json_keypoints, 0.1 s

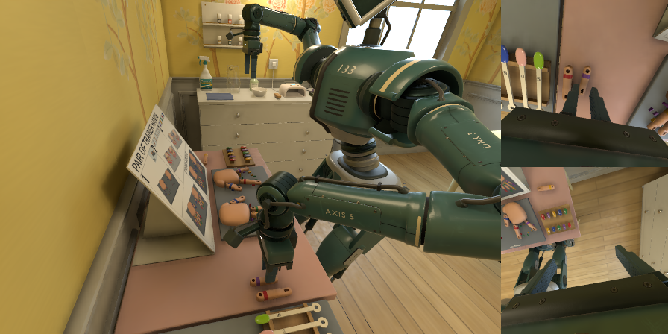R 260 -404 333, 0 0 -100, 0 -100 0, 110. L 364 311 40, 0 -1 -100, -3 -100 1, 21. Base. Camera 495 621 488, -21 -84 -50, -97 22 4
{"right": {"points": [259.8, -403.9, 453.5, 259.8, -338.8, 333.5, 259.9, -468.8, 333.5]}, "left": {"points": [364.2, 311.7, 159.7, 363.8, 290.5, 39.8, 365.0, 331.3, 39.5]}, "base": [0.0, 0.0, 0.000]}

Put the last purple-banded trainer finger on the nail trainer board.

{"left": {"points": [364.5, 311.9, 157.9, 364.0, 290.5, 38.0, 365.0, 331.4, 37.7]}}
